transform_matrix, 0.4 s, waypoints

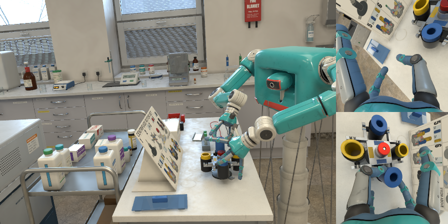R 462 41 144, 58 21 -79, 34 -94 0, 36, tips 0 -24 122, 76 0 122, 0 25 122, -76 0 121. L 580 266 161, 54 -54 -65, -70 -71 0, 30, tips 0 22 123, 96 0 108, 0 -22 123, -96 0 109. Base. Camera 1091 1239 679, -30 -91 -28, -94 33 -8
right matrix: 0.740 0.344 0.578 0.462 0.274 -0.939 0.209 0.041 0.614 0.004 -0.789 0.144; gripper: 0.036; thumb: 0.000 -0.024 0.122; index: 0.076 0.000 0.122; middle: 0.000 0.025 0.122; ring: -0.076 0.000 0.121
left matrix: 0.461 -0.705 0.540 0.580 -0.457 -0.710 -0.536 0.266 0.761 0.000 -0.649 0.161; gripper: 0.030; thumb: 0.000 0.022 0.123; index: 0.096 0.000 0.108; middle: 0.000 -0.022 0.123; ring: -0.096 0.000 0.109
base: 0.000 0.000 0.000

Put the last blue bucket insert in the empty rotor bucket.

right matrix: 0.740 0.344 0.577 0.462 0.274 -0.939 0.209 0.041 0.614 0.003 -0.789 0.126; gripper: 0.021; thumb: 0.000 -0.009 0.116; middle: 0.000 0.003 0.112
left matrix: 0.460 -0.705 0.540 0.580 -0.457 -0.710 -0.536 0.266 0.761 0.000 -0.649 0.161; gripper: 0.031; index: 0.097 0.000 0.108; ring: -0.097 0.000 0.108
